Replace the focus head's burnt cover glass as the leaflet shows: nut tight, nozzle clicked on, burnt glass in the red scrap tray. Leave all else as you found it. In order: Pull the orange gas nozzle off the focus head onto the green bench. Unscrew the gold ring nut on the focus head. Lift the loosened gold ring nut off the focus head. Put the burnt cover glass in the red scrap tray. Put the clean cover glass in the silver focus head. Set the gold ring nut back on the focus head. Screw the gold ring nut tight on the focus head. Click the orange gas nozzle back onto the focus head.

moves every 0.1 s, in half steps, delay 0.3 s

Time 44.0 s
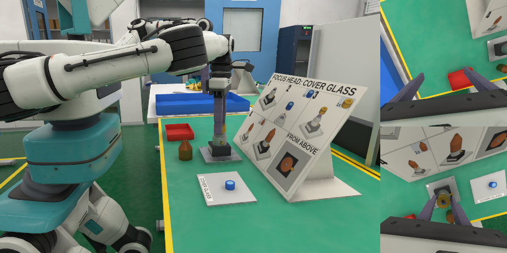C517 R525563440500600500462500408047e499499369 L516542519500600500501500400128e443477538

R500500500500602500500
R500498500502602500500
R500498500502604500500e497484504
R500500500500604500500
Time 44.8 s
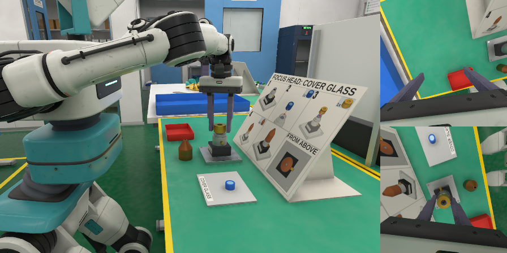C517 R525563440500600500409500541047e497494370 L516542519500600500501500400128e443477538

R500500500500604500500
R500500500500604500500
R500500500500604500500
R500500502500602500500
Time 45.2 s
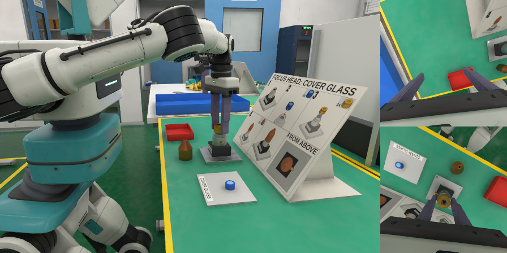C517 R525563440500600500465500594047e496492371 L516542519500600500501500400128e443477538

R498500500500602500500e491480505
R500500500500604500500
R500498500500604500500
R500498500500600500500
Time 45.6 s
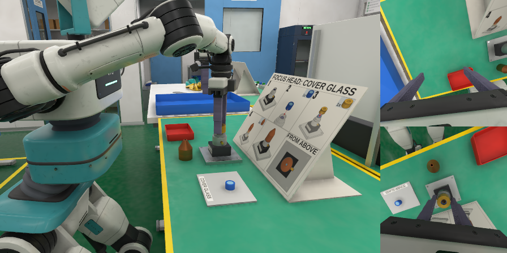C517 R525563440500600500542500591047e495489371 L516542519500600500501500400128e443477538

R500500500500590500500
R500500500500574500478
R500500500500546500500
R500500500500520500500
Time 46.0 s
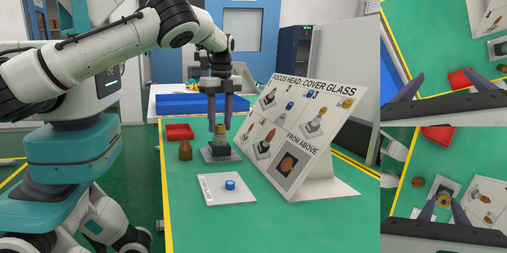C517 R525563440500600500594500534047e493485372 L516542519500600500501500400128e443477538

R500500500500506500500
R500500500500496500500
R500500500500470502500
R500500500500442500500
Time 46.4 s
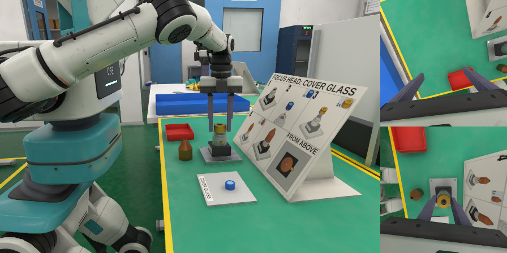C517 R525563440500600500600500497047e492484373 L516542519500600500501500400128e443477538

R500498500500418500500
R500498500500404500500
R500498500500400500500
R500496500500400500500
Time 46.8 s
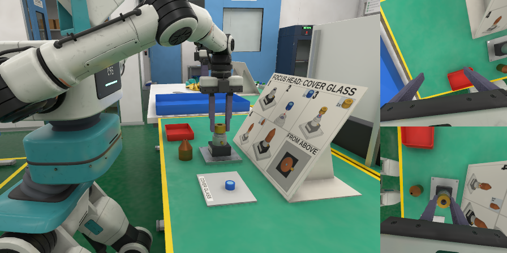C517 R525563440500600500598500519038e493485373 L516542519500600500501500400128e443477538

R498496500500400500500
R498496500500400500500
R498496500500400500500
R498496500500400500500
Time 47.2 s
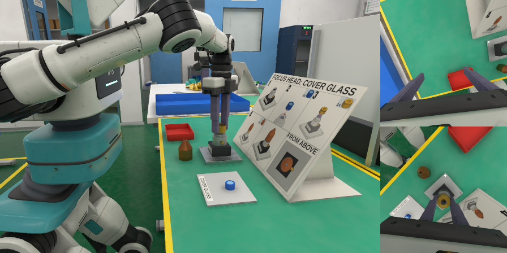C517 R525562440500600500559500581038e495488371 L516542519500600500501500400128e443477538

R498496500500400500500
R498496498500400500500
R498496498500398500500
R498496498500398500500
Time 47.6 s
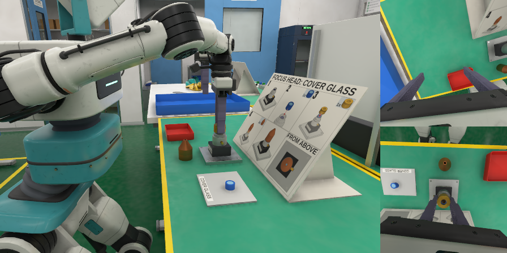C517 R525562440500600500486500599038e496492371 L516542519500600500501500400128e443477538

R500496498500400500500
R500496498500400500500e500502498
R500496498500400500500
R500496498500400498500
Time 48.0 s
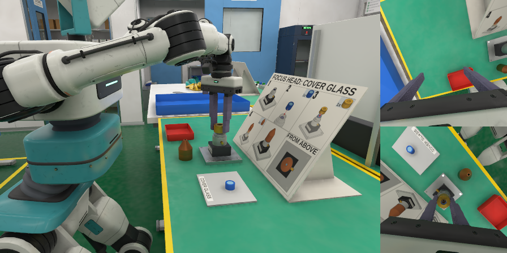C517 R525562440500600500421500561038e497495370 L516542519500600500501500400128e443477538

R500496498500400498500
R500496498500400500500
R500496498500400500500
R500496498500400498500
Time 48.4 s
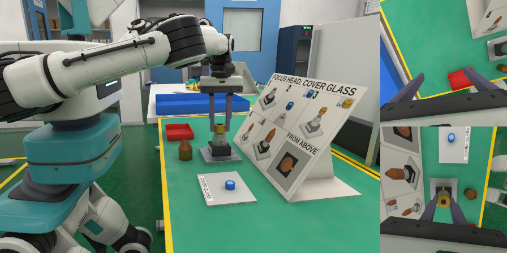C517 R525562440500600500401500489038e498496370 L516542519500600500501500400128e443477538

R500496498500400500500
R500496498500398500500
R500496500502398500500
R500496500500402500500
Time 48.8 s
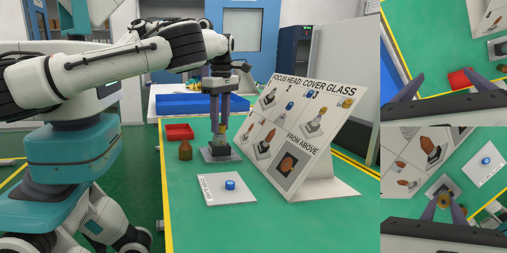C517 R525562440500600500436500423038e498498370 L516542519500600500501500400128e443477538

R500496500500414500500
R498498500502430500500
R500500500500458500500
hold
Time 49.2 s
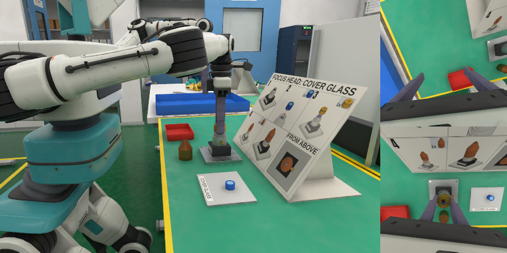C517 R525562440500600500508500400038e499500370 L516542519500600500501500400128e443477538

R500500500500498500500
R500500500
R500498500
R500488500
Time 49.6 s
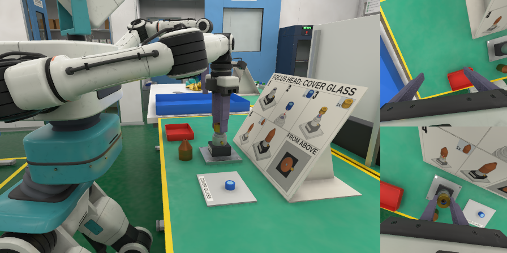C517 R525562440500600500541500409038e499501370 L516542519500600500501500400128e443477538

R500474500
R499454494
R501440482500502500500
R506452450500504500500
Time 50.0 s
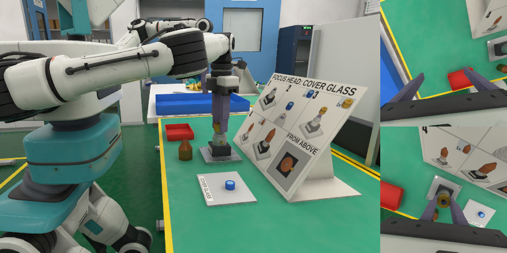C517 R525561440500600501541501409038e499500369 L516542519500600500501500400128e443477538

R512474417500506500500
R515490399500508502500
R513496395500510502500
R511500396498510502500e493498408
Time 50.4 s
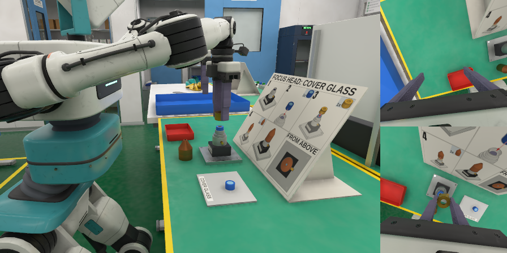C517 R526550435500600500540500408038e498495365 L516542519500600500501500400128e443477538

R513500397498508502500e488498415
R513498397498508502500e483502418
R513500397500508500500
R515500397500508500500
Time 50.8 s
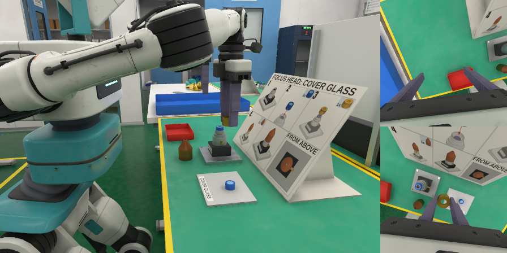C517 R529549412500600501533501406038e499495343 L516542519500600500501500400128e443477538

R515498397498508502500
R513498397498508502500
R513500397498510500500
R515500397500510500500
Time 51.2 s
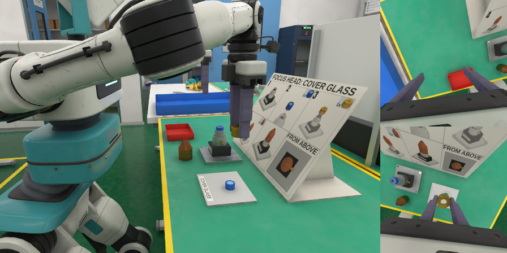C517 R532549389500600501527501404038e494497325 L516542519500600500501500400128e443477538

R515498397500508500500
R513498397498508500500e463502451
R513498399498508500500e464500458
R515498399500508500500e466504462
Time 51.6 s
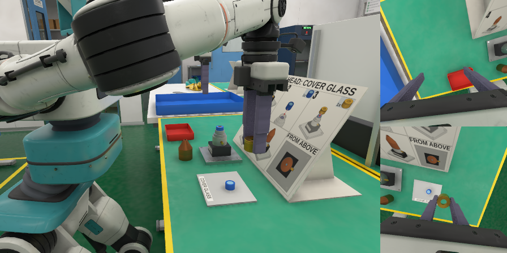C517 R535549366500600501521501402038e487499310 L516542519500600500501500400128e443477538

R515498399500508500500
R514498403498508500500
R510500414498508500500
R508500440498506500500
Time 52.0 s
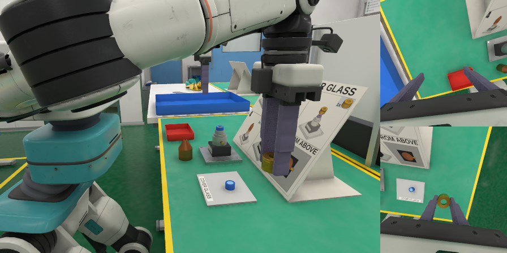C517 R539549343500600501515501401038e479500300 L516542519500600500501500400128e443477538

R506498463
R503498484
R501500496
R500500500
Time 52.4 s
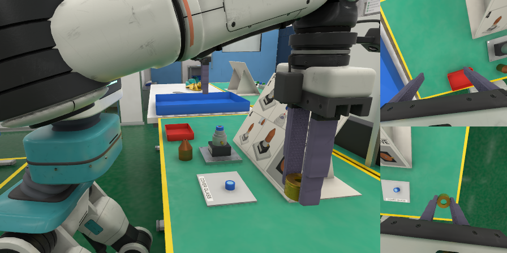C517 R541549325500600501509501400038e475502296 L516542519500600500501500400128e443477538

hold
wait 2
L497500504498496500500
L492498509498494500500
L490496513496490499500
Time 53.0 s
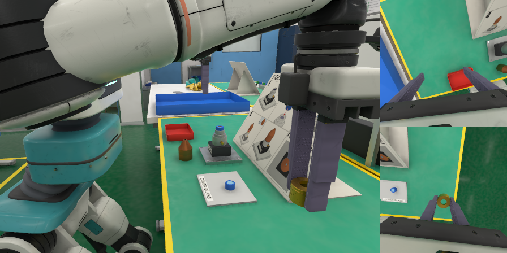C517 R541549323500600500509500400038e474502295 L516542519500600500501500400128e443477538

L488496514494488499500e480508511
L483496517492486499500e474508512
L481498517492482499500e471512514
L479500517490480498500e469518515
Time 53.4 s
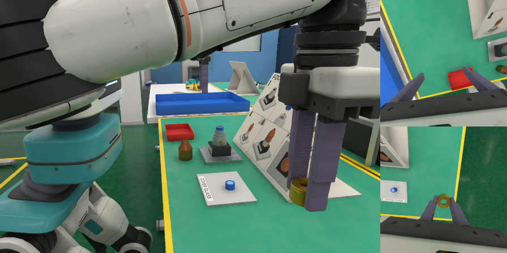C517 R541549323500600500509500400038e474502295 L515541521500600498506498400128e441478539

L477500516488480498500e467524517
L475502514486478500500e466530519
L476506510482476501500e468534519
L477510506480476501500e471538517
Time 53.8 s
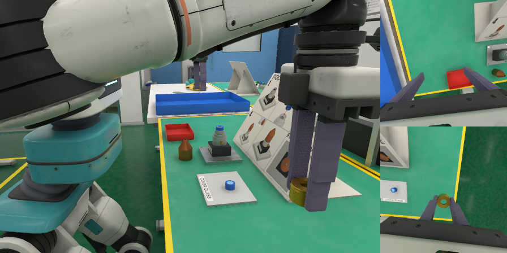C517 R541549323500600500509500400038e474502295 L510541525503600492519491402128e435481542

L478512498479478503500e473544518
L481514491477480502500e479550517
L485516483475480504500e483556515
L488516472475484506500e492558513
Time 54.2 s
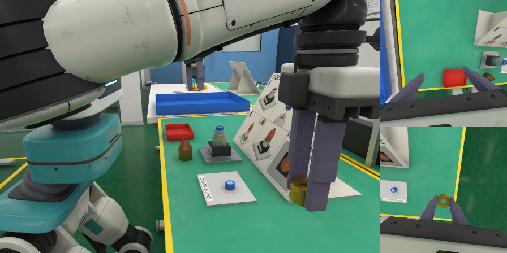C517 R541549323500600500509500400038e474502295 L505542527506597479536478409128e427489547

L492514462473488506500e500560510
L496512453472490508500e509560508
L501510445474494508500e519558505
Re500500502 L508512439476498508500e528562501
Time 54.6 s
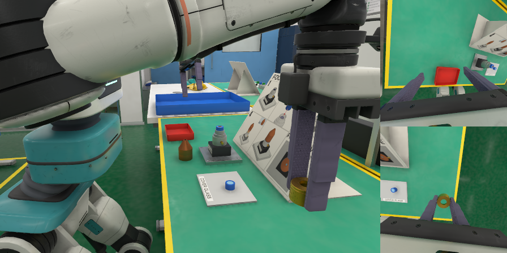C517 R541549323500600500509500400038e474501295 L502545523508592462549463421128e424502550

L515512434479504507500e541560499
L522512431483510505500e556558491
L527516425487514504500e563552486
L531514420491516503500e570538481
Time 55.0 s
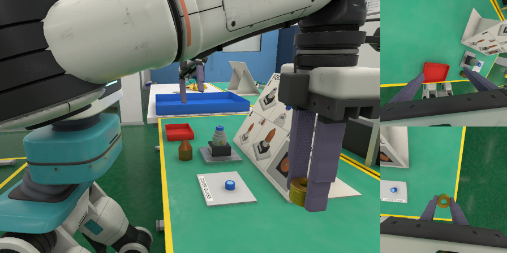C517 R541549323500600500509500400038e474502295 L502548511506583444556451433128e427515551

L532506416496518499500e573524478
L530502416500522498500e578512472
L526498415505522497500e578504468
L524494415509522495500e579490464
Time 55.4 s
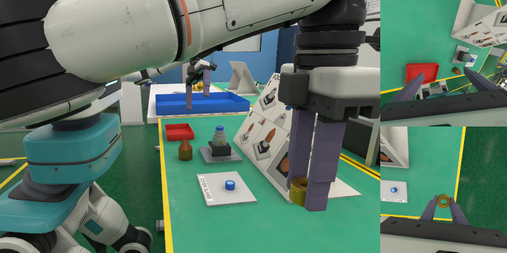C517 R541549323500600500509500400038e474502295 L508551494497577436551446433128e441526548

L520490418513522494500e575480462
L516486426515522492500e569468461
L513486433517520493500e563458460
L512486439522518491500e560454455
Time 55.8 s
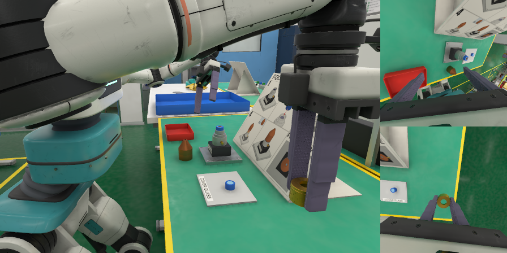C517 R541549323500600500509500400038e474502295 L514551475487579441537448423128e459527541

L509486447522516489500e552452458
L507486455522514487500e541446458
L508486463524512488500e535448459
L507484469524510488500e529446460
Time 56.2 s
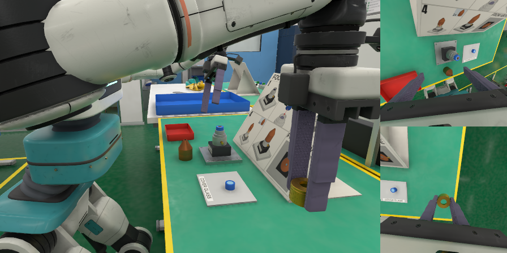C517 R541549323500600500509500400038e474502295 L518548460483588456521459411128e474518531

L508486477522510487500e523444461
L507488483522508487500e516450466
L508488487520506489500e511456469
L508488489518504491500e509460471
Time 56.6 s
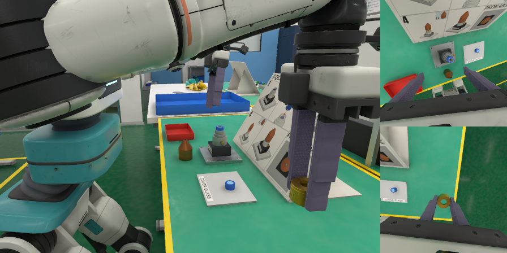C517 R541549323500600500509500400038e474501295 L519544451487596475509476403128e483506522

L507488493516502490500e506466475
L505490497513502492500e501472484
L504494499509502493500e500478486
L504494499507502495500
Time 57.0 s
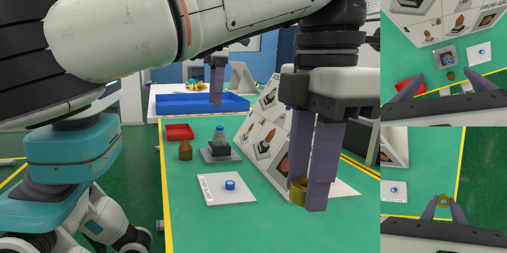C517 R541549323500600500509500400038e474502295 L521542448494599491503491400128e486496515

L502496498
hold
hold
L501508496500500500460
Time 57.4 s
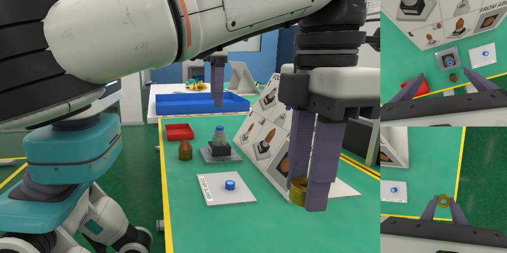C517 R541549323500600500509500400038e474502295 L522540448500600500501500400128e486491511

L503516492500500500460
L505532485500500500460
L508544477500500500460
L508550475500500498460
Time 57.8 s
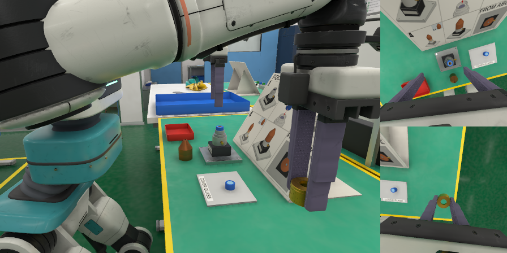C517 R541549323500600500509500400038e474502295 L522541447500600500501500400128e487491511

L508548475500500498460e510514489
L505534483
L504520490
L503510496
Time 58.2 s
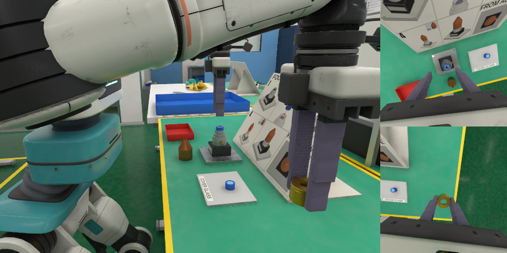C517 R541549323500600500509500400038e474502295 L524549443500600500501500400065e489495508

hold
hold
hold
hold
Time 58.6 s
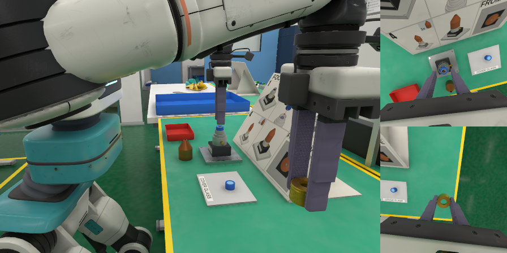C517 R541549323500600500509500400038e474502295 L525555440500600500501500400046e491496506

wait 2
L500510498
L500522498500500502500
L498526500
L500522500498500500472
L500514500
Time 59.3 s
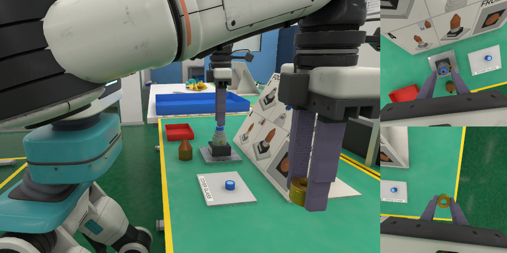C517 R541549323500600500509500400038e474502295 L525556440500600500501500400046e491497506

hold
hold
hold
hold
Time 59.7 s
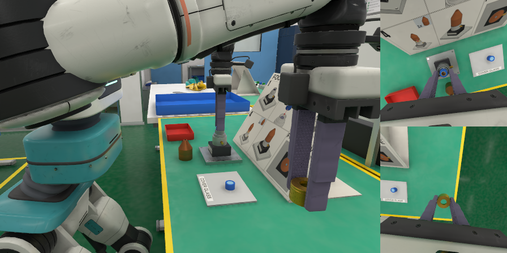C517 R541549323500600500509500400038e474502295 L525561440500600499501499400025e491499507

L500500500500500500494
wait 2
L500490500
L498478502
L490470514
L478468533
L463484555
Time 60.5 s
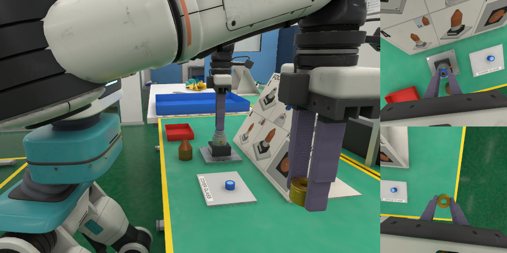C517 R541549323500600500509500400038e474502295 L525560440500600499501499400023e491499507

L452506571e456504570
L449520579e447510576
L447522578
L447524578
